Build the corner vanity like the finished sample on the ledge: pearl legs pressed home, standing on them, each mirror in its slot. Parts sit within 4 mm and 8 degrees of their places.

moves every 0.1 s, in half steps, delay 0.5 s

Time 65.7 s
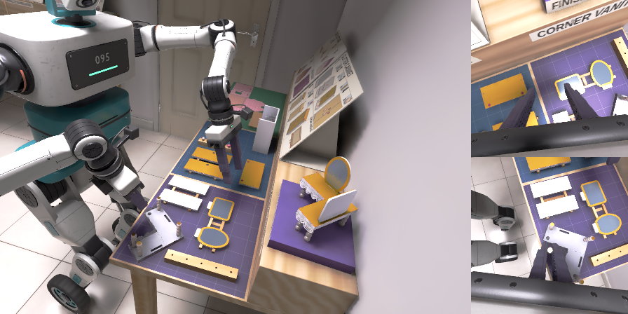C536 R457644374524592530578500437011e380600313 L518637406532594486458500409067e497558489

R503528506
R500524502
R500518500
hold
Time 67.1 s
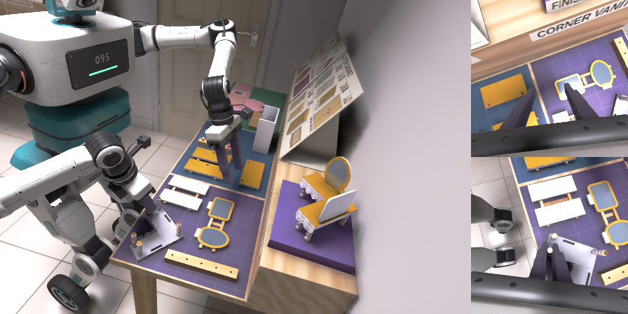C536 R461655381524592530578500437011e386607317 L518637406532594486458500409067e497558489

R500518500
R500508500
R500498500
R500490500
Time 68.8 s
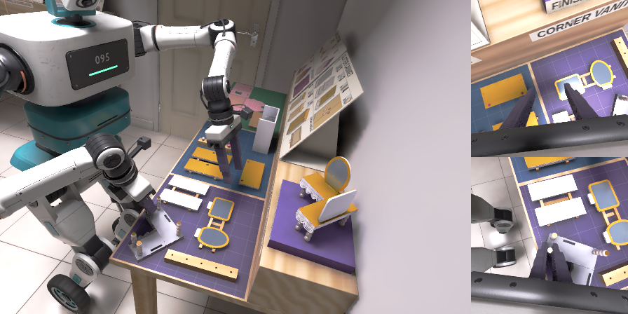C536 R461656382524592530578500437011e386607317 L518637406532594486458500409067e497558489

R500478500 L478504485500506500503
R500454498 L456508469500512500500
R497434492500502500500 L436510456500516500500
R496422482500506500500 L424510445500520500500
R489424461500512500500 L416512442500522500500
R483432442500518500500 L414514442500522502500
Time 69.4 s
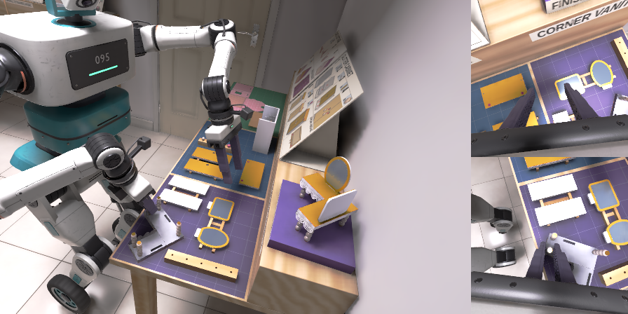C536 R461656381524592530578500437018e386607317 L518637406532594486458500409067e497558489

R481438432500524500500 L414514440500524502500e483502442
R481442430500524500500 L416514440500524500500
R479442428500524500500 L418512444500522500500
R479444426500526502500 L421512446498520500500
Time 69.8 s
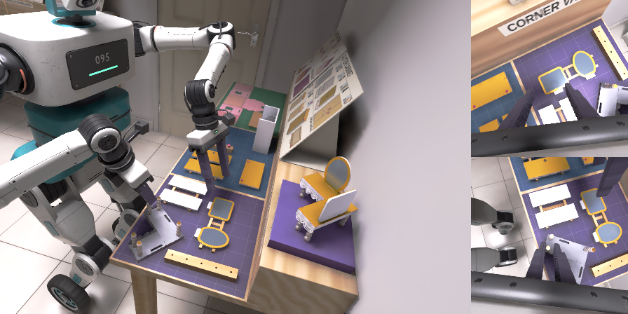C536 R461642380525592529576500435018e388602315 L505639397530594482447501415070e496559481

R481446428500524502500 L436510456498518500500
R482450434500522500500 L454508470498512500500
R485460447500518500500 L476504483498506500500
R489472463500512500500
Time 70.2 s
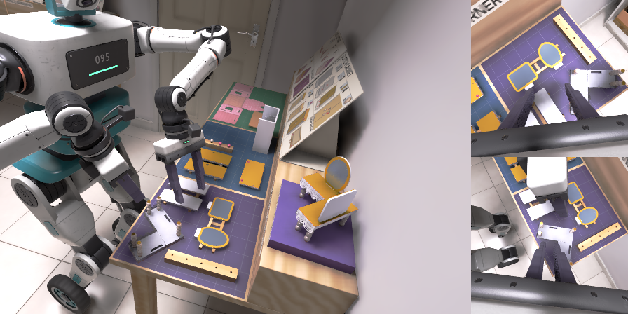C536 R458629367529592525566500425018e378593311 L489642386526594478435501424070e492560468

R495486480500506500500
hold
R500500498
hold
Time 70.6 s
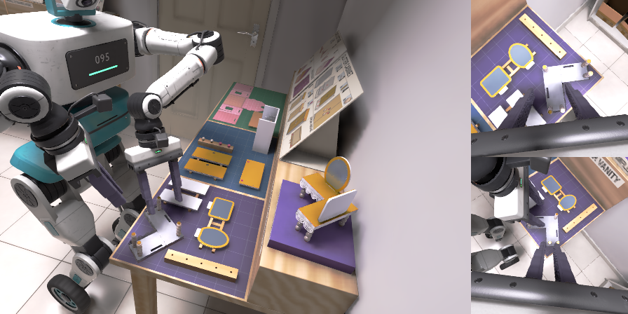C536 R453617351533592520551500414018e367585309 L473644375523594475425501434070e487562458

L500504500
L498524502
L498546502
L500556500
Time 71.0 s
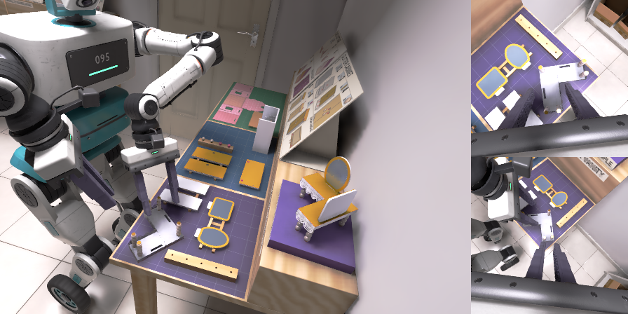C536 R451612345535592518544500410018e364583309 L471645373523594474424500435070e487562457

L500556500
L500550500
L500540500
L500522500
hold
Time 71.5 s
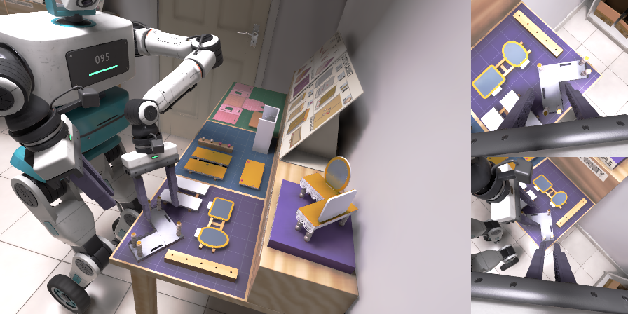C536 R451612344535592517544500410018e364583309 L471650374523594474424500435070e487565456

hold
L500498500500500502460
L500500500500500502460
L500500500500500500460
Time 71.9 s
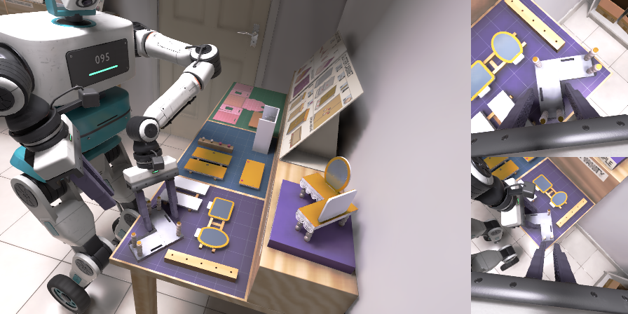C536 R451612345535592517544500410018e364583309 L471661374523594474424500435070e487571455

L500500500500500500460
L500500500500500500490
L500500500500500500490
L500500500502500500490
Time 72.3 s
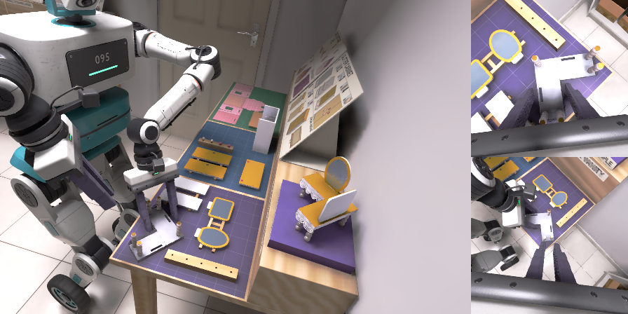C536 R451612345535592517544500410018e364583309 L471661374522594474424500435066e487572455

hold
hold
hold
hold
L500474500
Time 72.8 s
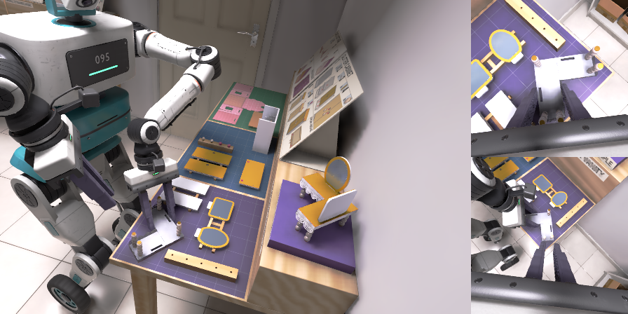C536 R451612345535592517544500410018e364583309 L471662374522594474424500435053e487572455

R502500502500500500540 L500448502e501464506
R509498505497494494540 L501434508499494510500
R515496510496486486540 L500436516501488524500
R518496516496482484540 L503448520502484530500
R520494516496478482540 L503462520502484532500
R524492517495476478535 L503470520502484534500
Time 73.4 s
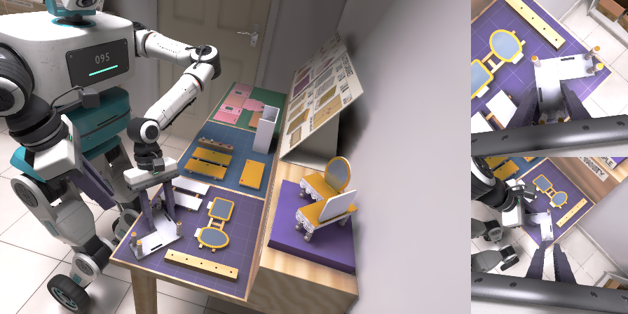C536 R451612344535592517544500410018e364583309 L471660374522594474424500435053e487571455

R525492519495474476500 L503472522504484534500
R525492521495472476500 L503472522504484534500
R527492521495472476500 L503472520502482534500
R527492521495474476500 L503472520502482532500
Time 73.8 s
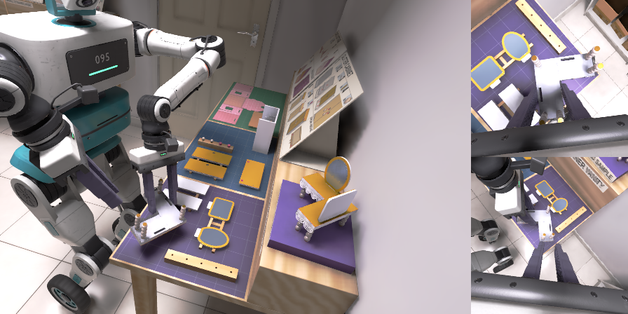C536 R454611347540590519552494415035e363583310 L471646377510597476430490430053e490565462

R525490521495474474500 L503470522502484532500
R523492521495472474500 L503470520502484534500
R525492521495472476500 L505470520502484534500
R525492521495474476500 L504470518502484532500
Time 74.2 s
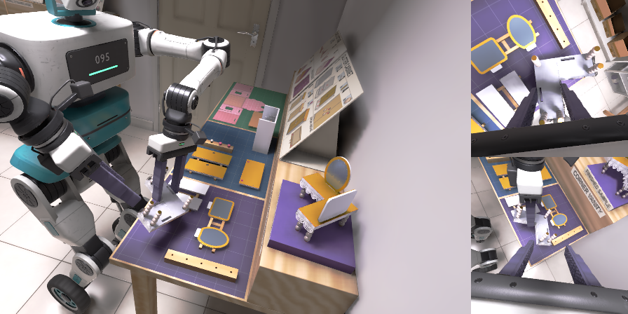C536 R459609351551583524566481427070e360583310 L472640381488597478444475421053e494568470

R525490521495474476500 L503470520504484532500
R523490521495474476500 L503468520504484534500
R523492523495472476500 L504468518502484534500
R523492523495472476500 L504468518502484534500
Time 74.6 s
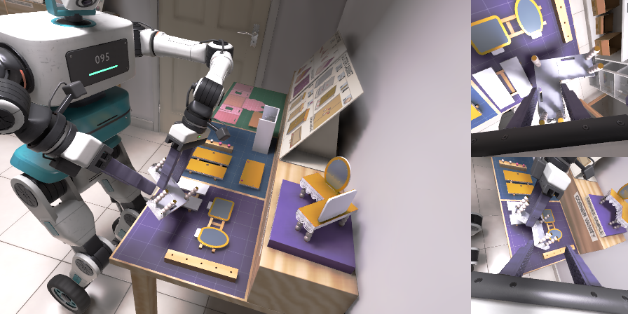C536 R464608355559575531574467441070e358583311 L472634385469592477460465415053e496572477

R523492521495474476500 L504466518502484534500
R521492522495474476500e516516500 L505466520502484532500
R521492522493474477500e522522501 L506466517502484532500
R521490524493472475500e527530503 L506466517502484534500
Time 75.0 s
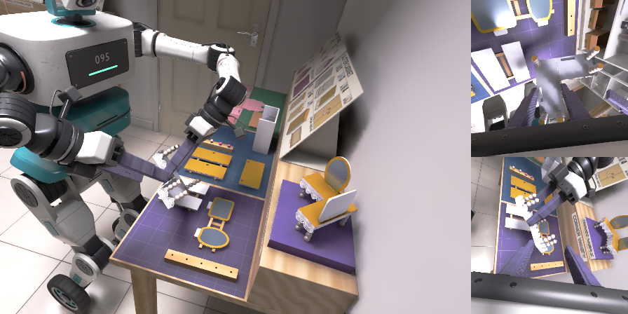C536 R470606359564565541577451458070e359586311 L473627390450583473481460411053e498576483

R521492522495472476500 L506466517502484534500
R521492522495474476500 L508466517502482534500
R519492522495474476500 L508466517502484534500
R519492522495472476500 L506466517502484534500
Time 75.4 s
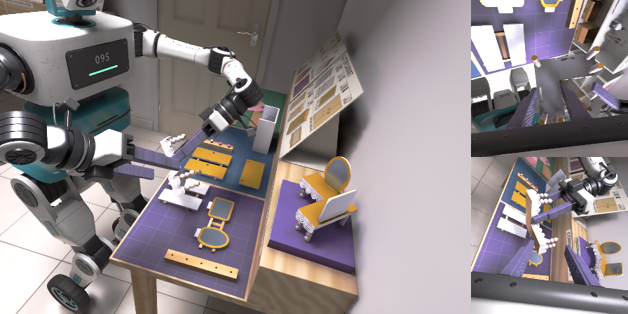C536 R475604365565554554573435478070e362590311 L474619394433566466505459409053e498580489

R519492522495472476500 L508464517502484532500
R519492524493474477500 L510464517502484532500
R519492522493474477500 L510466517502484534500
R516494518495476478500 L510464517502484534500
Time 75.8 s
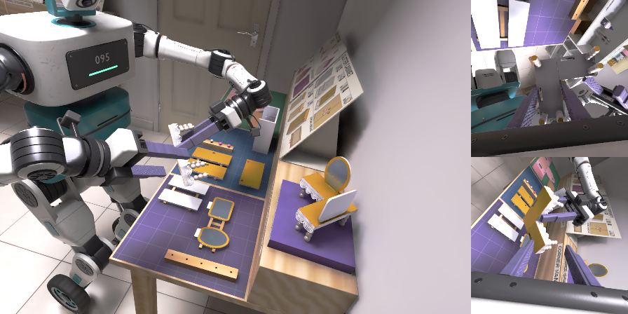C536 R480602370561545565562422496070e369597312 L476611398423548458527465410053e498584496

R514496516496480482500 L512466517502484532500
R512496515496482484500 L510470515502486530500
R510496513496486486500 L510472513501488526500
R507498507499492492500 L508476513501490522500
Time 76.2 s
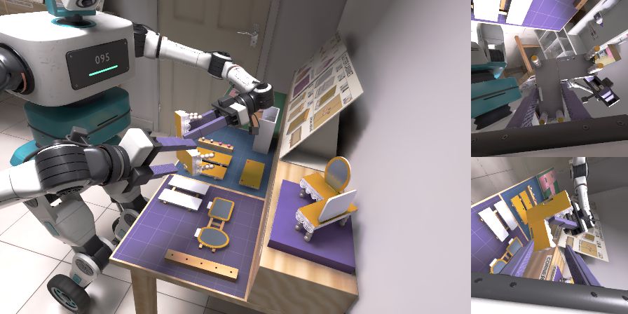C536 R483600374555538574548413509070e379604314 L477604401420531450544474414053e498588503

L507480511501490520500
L505488505
hold
hold
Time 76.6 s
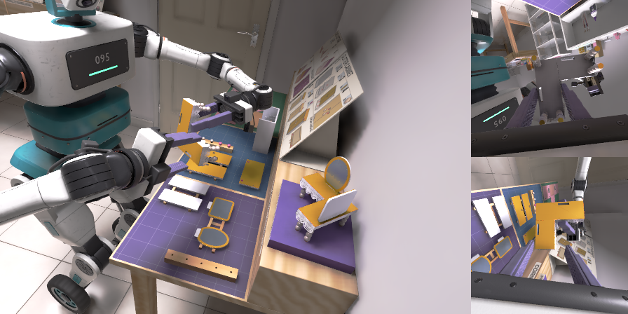C536 R487599379546533583530407521070e388608318 L480596405422510439560491421053e496592512

L498500500500500500500
hold
hold
R508506515
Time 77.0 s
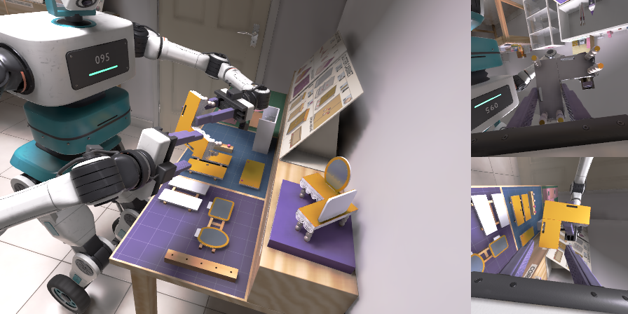C536 R488599380544532584526406522070e391609319 L482592408425500434566500425053e494594517

R516512532500500498500
R521512540
R521512536
R518512534
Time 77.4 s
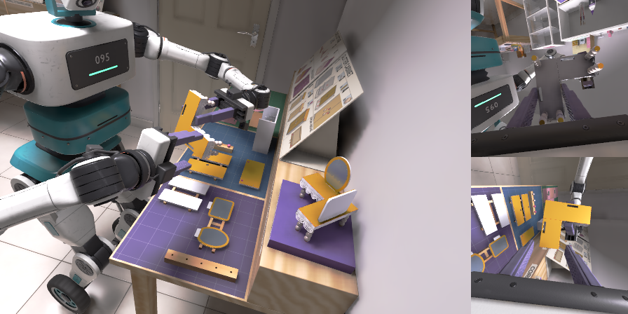C536 R488599380544532584526406522070e390609319 L482592408425500434566500425053e494594517

R516512530
R508506517
hold
R500500500
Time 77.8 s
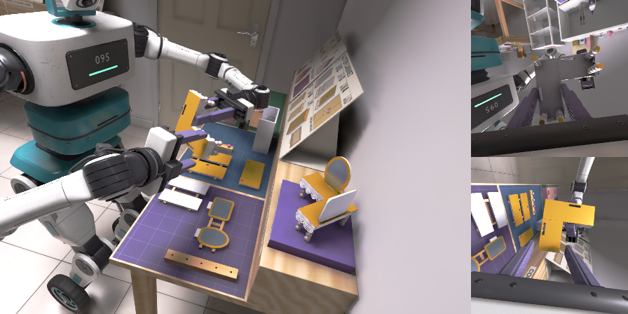C536 R491601385544532584525406522070e393611320 L482592408425500434566500425053e494594517

R500500500500500500460
R500500500500500500460
R500500500500500500460
hold
